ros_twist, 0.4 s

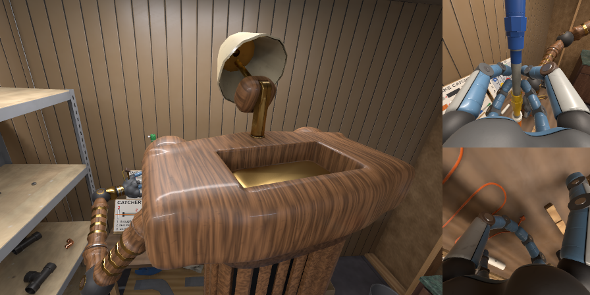R 605 71 25, 0 0 -100, 22 98 0, 0, tips 0 -8 163, 126 0 172, 0 9 163, -127 0 171. L 635 276 469, 33 -94 1, -66 -23 71, 29, tips 0 25 179, 24 -1 178, 1 -23 178, -25 1 178. Base. Camera -453 298 1127, 86 -33 -39, -33 -94 5

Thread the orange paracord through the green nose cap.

right_twist: {linear: {x: 0.099, y: -0.039, z: 0.002}, angular: {x: 0.01, y: 0.01, z: -0.18}}
right_gripper: {position: 0.000}
right_thumb: {thumb_x: 0.000, thumb_y: 0.000, thumb_z: 0.000}
right_index: {index_x: -0.004, index_y: 0.000, index_z: 0.002}
right_middle: {middle_x: 0.000, middle_y: 0.000, middle_z: 0.000}
right_ring: {ring_x: 0.009, ring_y: 0.000, ring_z: 0.005}
left_twist: {linear: {x: 0.000, y: 0.000, z: 0.000}, angular: {x: 0.00, y: 0.00, z: 0.00}}
left_gripper: {position: 0.014}
left_thumb: {thumb_x: 0.000, thumb_y: 0.000, thumb_z: 0.000}
left_index: {index_x: 0.000, index_y: 0.000, index_z: 0.000}
left_middle: {middle_x: 0.000, middle_y: 0.000, middle_z: 0.000}
left_ring: {ring_x: 0.000, ring_y: 0.000, ring_z: 0.000}
cmd_vel: {linear: {x: 0.000, y: 0.000}, angular: {z: 0.000}}
